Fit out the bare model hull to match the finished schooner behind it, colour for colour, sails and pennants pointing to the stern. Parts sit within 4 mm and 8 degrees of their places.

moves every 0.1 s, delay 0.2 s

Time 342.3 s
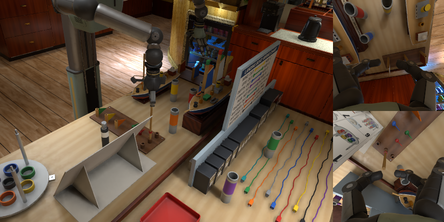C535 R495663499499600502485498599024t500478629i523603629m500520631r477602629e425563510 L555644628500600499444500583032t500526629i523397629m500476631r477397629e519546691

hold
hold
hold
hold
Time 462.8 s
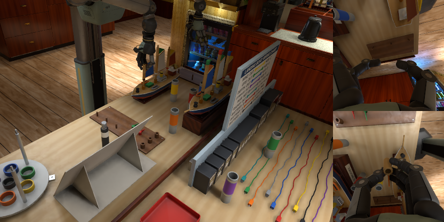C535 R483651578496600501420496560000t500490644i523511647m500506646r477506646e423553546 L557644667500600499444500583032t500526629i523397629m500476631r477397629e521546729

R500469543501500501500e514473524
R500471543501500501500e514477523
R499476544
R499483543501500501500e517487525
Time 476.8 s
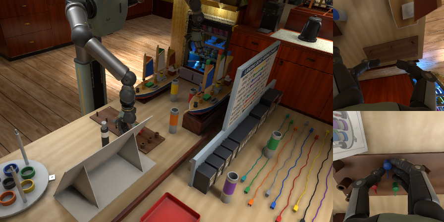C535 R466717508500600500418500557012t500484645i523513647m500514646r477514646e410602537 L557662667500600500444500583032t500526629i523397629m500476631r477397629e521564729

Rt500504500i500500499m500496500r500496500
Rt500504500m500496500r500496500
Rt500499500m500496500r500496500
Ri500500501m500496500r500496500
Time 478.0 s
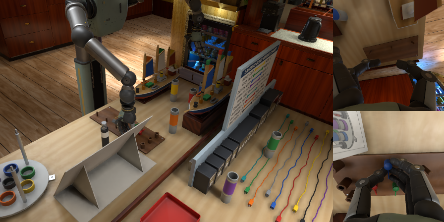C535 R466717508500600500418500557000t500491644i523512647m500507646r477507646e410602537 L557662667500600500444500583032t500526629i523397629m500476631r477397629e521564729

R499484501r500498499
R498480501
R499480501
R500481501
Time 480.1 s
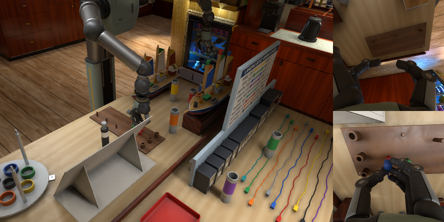C535 R482705513500600500418500558000t500490644i523512647m500507646r477506646e423596540 L573661672500600499444501583032t500526629i523397629m500476631r477397629e538564734

R503499503
hold
hold
hold
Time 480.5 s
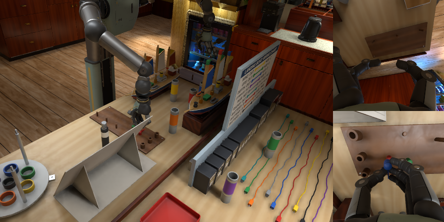C535 R484706513500600500418500557000t500490644i523512647m500507646r477506646e424596541 L575663672499600500444500583032t500526629i523397629m500476631r477397629e538564734

R506492513
R515486528
R521479538
R521476543
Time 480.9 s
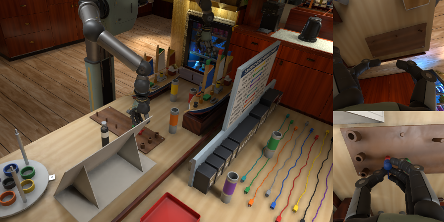C535 R483705513500600500418500558000t500490644i523512647m500507646r477506646e423595541 L574662672500600499444500583032t500526629i523397629m500476631r477397629e538564734

R522475546
R522475546501500501500
R522476545
R523475544e523488510
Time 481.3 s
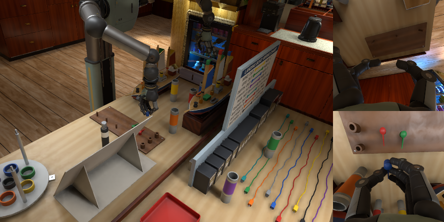C535 R493695533500600500418500557000t500490644i523512647m500507646r477506646e426591541 L574662672500600500444500583032t500526629i523397629m500476631r477397629e538564734

R523475545e526484513
R522476545e528480516
R521476546501501500500e527482517
R521475546m500497499e527486518
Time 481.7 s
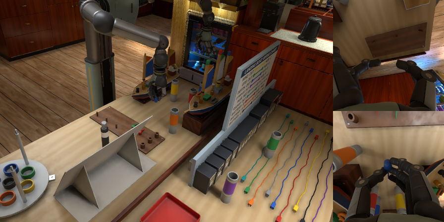C535 R503685552499600501418499557000t500490644i523512647m500507646r477506646e435585546 L574662672500600500444500583032t500526629i523397629m500476631r477397629e538564734

R519475546e527481521
R516475547e526479523
R514475548e524479524
R511475549501500501500e523479526
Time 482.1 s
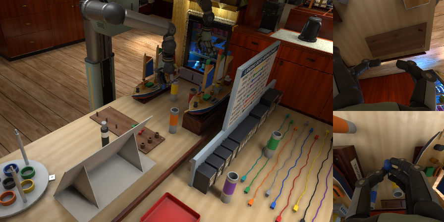C535 R511676570499600501419499558000t500490644i523512647m500507646r477506646e446576553 L574662672500600499444500583032t500526629i523397629m500476631r477397629e538564734

R508474549e521480526
R506475549e518478527
R504476549e516479527
R502475550
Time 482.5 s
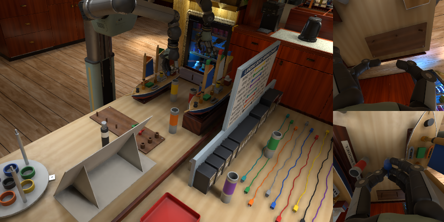C535 R517663594498600502419497558000t500490644i523512647m500507646r477506646e454567564 L574662672500600499444500583032t500526629i523397629m500476631r477397629e538564734

R500476550e513483527
R500476549e512479531
R500475550501500500500e512483532
R500476550501501501500e512488531
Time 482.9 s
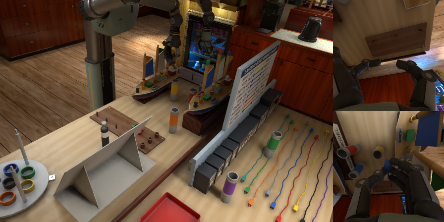C535 R519653616498600502419497558000t500490644i523512647m500507646r477506646e460558575 L574662672500600499444500583032t500526629i523397629m500476631r477397629e538564734

R500477551e512489533
R500478550501500500500e508484538
R500484550e508487539
R500491548
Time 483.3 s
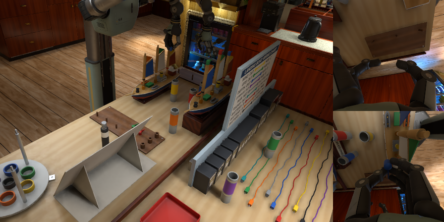C535 R519643638497600502419496559000t500490644i523512647m500507646r477506646e465551590 L574662672500600499444500583032t500526629i523397629m500476631r477397629e538564734

R499505536
R499516521
R499513508
hold
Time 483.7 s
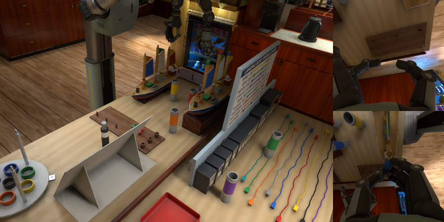C535 R519640658497600503419496559000t500490644i523512647m500507646r477506646e469548605 L574662672500600499444500583032t500526629i523397629m500476631r477397629e538564734

hold
hold
R495501496501500500500
R493502492
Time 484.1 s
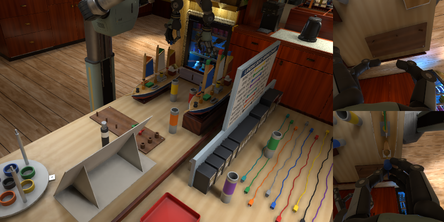C535 R520643660497600503419496559000t500490644i523512647m500507646r477506646e470550606 L574662672499600499444500583032t500526629i523397629m500476631r477397629e538564733

R494502491
R495502493500499500500
R495502496
R497502498
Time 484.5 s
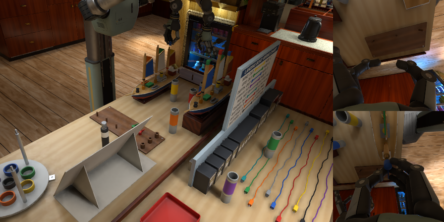C535 R518644658497600504419495559000t500490644i523512647m500507646r477506646e470551602 L574662672500600499444500583032t500526629i523397629m500476631r477397629e538564734

R498503499
R498504499
R498505499
R498505499
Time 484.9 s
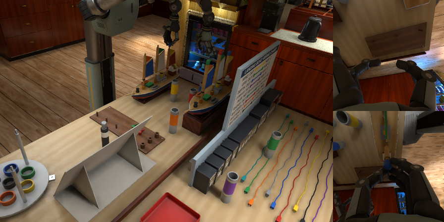C535 R517645657497600504419495558000t500490644i523512647m500507646r477506646e470551601 L574662672500600499444500583032t500526629i523397629m500476631r477397629e538564734

R498503500
hold
hold
R498503499502500500500
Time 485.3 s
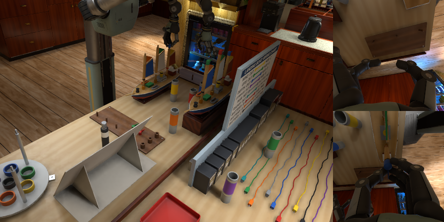C535 R517648657497600504419495558000t500490644i523512647m500507646r477506646e470552601 L574662672500600499444500583032t500526629i523397629m500476631r477397629e538564734

R498506499503499499500
R498504498
hold
hold
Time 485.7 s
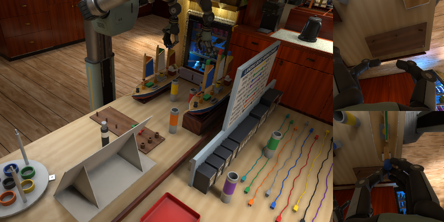C535 R517649657497600506418494557000t500490644i523512647m500507646r477506646e471554599 L574662672500600499444500583032t500526629i523397629m500476631r477397629e538564734

hold
R499500500t500502499i500498499m500499499
Rt500501500i500499500m500499500r500499500
Rt500499500i500501500m500501500r500501500
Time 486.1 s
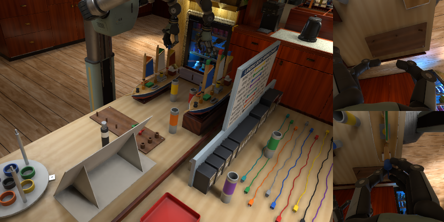C535 R517649657497600506418494557000t500490644i523512647m500507646r477506646e471554598 L574662672500600499444500583032t500526629i523397629m500476631r477397629e538564734

Ri500501500m500501500
Rt500499500i500502500m500502500r500502500
Rt500499500r500502500
Rt500494500i500505500m500505500r500506500
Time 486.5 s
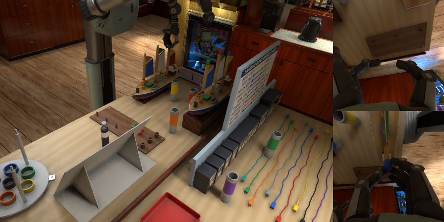C535 R517649657497600506418494557002t500489645i523513647m500508646r477507646e471554599 L574662672500600499444500583032t500526629i523397629m500476631r477397629e538564734

Rt500491500i500508500m500510500r500510500
Ri500506499r500510500
Ri500503499
Ri500499500r500504501
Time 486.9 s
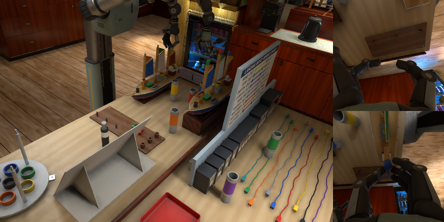C535 R517649657497600506418494557013t500483645i523519647m500514646r477514646e471554598 L574662672500600499444500583032t500526629i523397629m500476631r477397629e538564734

Ri500499500
R498496500t500499500m500501500
R498489500
R498484499
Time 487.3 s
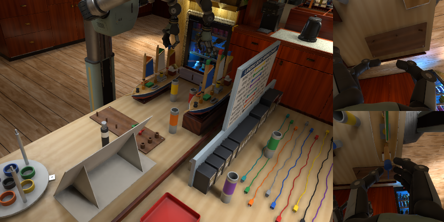C535 R517649657497600506418494557021t500480645i523520646m500519646r477520647e471554598 L574662672500600499444500583032t500526629i523397629m500476631r477397629e538564734

R498482499
R498486500
R499493500
hold
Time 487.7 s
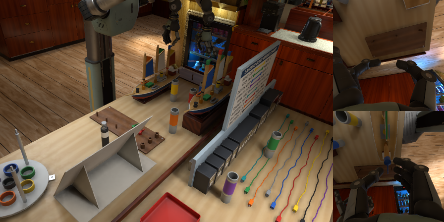C535 R517644657497600506418494557023t500479645i523519646m500519646r477520647e469551599 L574662672500600499444500583032t500526629i523397629m500476631r477397629e538564734

hold
hold
R499489490
R501481479
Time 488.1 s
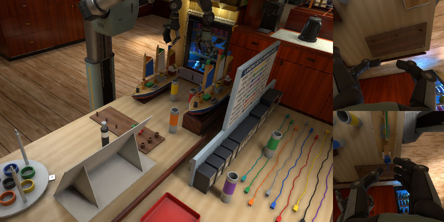C535 R517642657497600506418494557023t500479645i523519646m500519646r477520647e469550599 L574662672500600499444500583032t500526629i523397629m500476631r477397629e538564734

R503490464e488492485
R505504452499500500500e490499479
R506515448e493507476
R506521449
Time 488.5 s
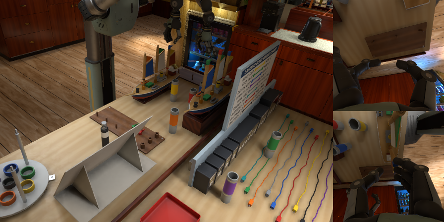C535 R519638645497600506418494557023t500479645i523519646m500519646r477520647e465547594 L574662672500600499444500583032t500526629i523397629m500476631r477397629e538564734

R506523451499501499500
R505522452
R505523451
R505523450
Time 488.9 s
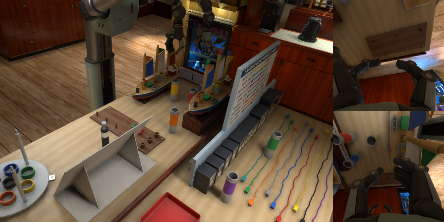C535 R523648623498600505418495558023t500479645i523519646m500519646r477520647e462551584 L574662672499600499444500583032t500526629i523397629m500476631r477397629e538564734

R504523450499501500500
R502524450
R499525451499500499500e497513487
R494525452e493516482
